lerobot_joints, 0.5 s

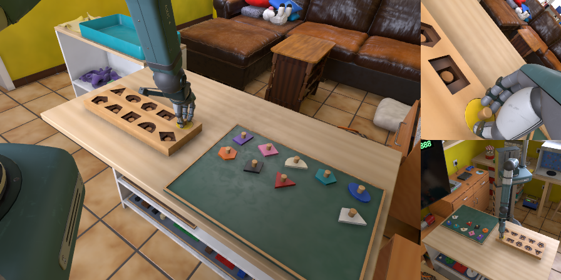R joints 31 62 99 -18 0, 564 -289 50, 0 0 -100, 85 -52 0, 24, tips 15 27 124, 24 67 125, 6 66 125. Torso joints 729. Base. Camera -133 -208 559, 74 -18 -64, -20 -98 5
{"j1.pos": 31.3, "j2.pos": 61.6, "j3.pos": 99.2, "j4.pos": -17.5, "j5.pos": 0.0, "grip.pos": 25, "thumb_x.pos": 15.3, "thumb_y.pos": 27.4, "thumb_z.pos": 124.2, "index_x.pos": 24.3, "index_y.pos": 66.7, "index_z.pos": 125.1, "middle_x.pos": 6.2, "middle_y.pos": 66.0, "middle_z.pos": 124.9, "t1.pos": 728.7, "forward.pos": 0.0, "left.pos": 0.0, "turn_left.pos": 0.0}

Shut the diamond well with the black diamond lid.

{"j1.pos": 33.4, "j2.pos": 56.2, "j3.pos": 103.5, "j4.pos": -16.7, "j5.pos": 3.3, "grip.pos": 25, "thumb_x.pos": 15.4, "thumb_y.pos": 27.5, "thumb_z.pos": 124.6, "index_x.pos": 24.2, "index_y.pos": 65.9, "index_z.pos": 125.2, "middle_x.pos": 6.2, "middle_y.pos": 65.8, "middle_z.pos": 124.9, "t1.pos": 728.6, "forward.pos": 0.2, "left.pos": 0.0, "turn_left.pos": 0.0}
